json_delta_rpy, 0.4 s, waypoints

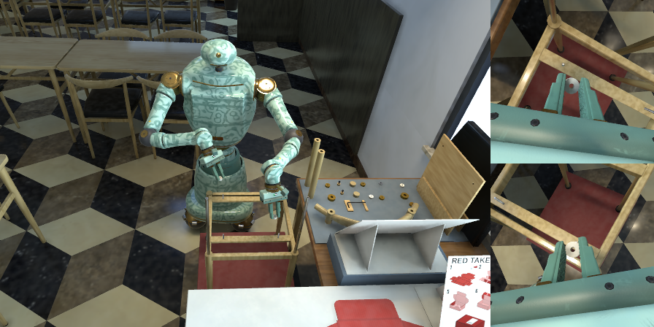R 475 47 841, 42 44 -80, 73 -69 1, 19. L 691 313 835, 39 15 -91, 37 -93 0, 20. Base. Camera 1705 180 1976, -76 -1 -65, -5 100 5

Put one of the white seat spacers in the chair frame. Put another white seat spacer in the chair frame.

{"right": {"position": {"x": -0.8, "y": -0.7, "z": -68.9}, "rotation": {"roll": 0.2, "pitch": -0.4, "yaw": 0.5}, "grip": 0.00}, "left": {"position": {"x": -0.1, "y": 18.1, "z": -60.6}, "rotation": {"roll": 0.1, "pitch": -0.2, "yaw": 1.8}, "grip": 0.00}, "base": {"forward": 0.1, "left": -0.2, "turn_left": 0.0}}
